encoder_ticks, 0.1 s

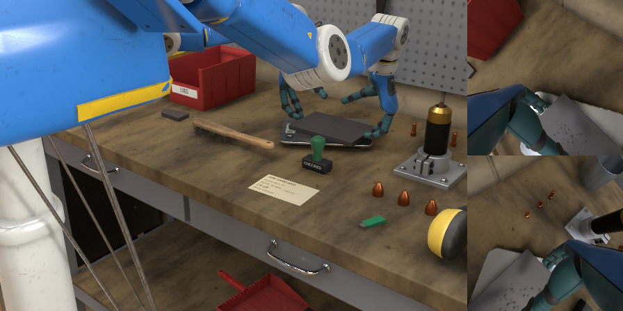R joints 50 10 -13 46 27 -93 95, 664 -104 63, -15 65 -74, 12 -73 -67, 84, tips 15 -12 123, 19 89 128, 5 85 126. L joints 46 10 -25 59 34 -94 125, 641 43 65, 6 -67 -74, 10 -73 67, 84, tips 15 11 123, 21 -89 128, 4 -86 127. Torso joints 798. Base. Camera -334 -849 550, 57 70 -43, 77 -64 -3
2618,2162,1903,2573,2355,991,3126,84,15,-12,123,19,89,128,5,85,126,2568,2165,1768,2723,2434,979,3472,84,15,11,123,21,-89,128,4,-86,127,798,0,0,2048

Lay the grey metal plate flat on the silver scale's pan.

2605,2184,1905,2653,2378,927,3136,92,15,-12,123,20,101,126,4,96,128,2571,2207,1742,2794,2492,941,3499,92,15,12,124,21,-101,125,4,-97,127,799,0,0,2048
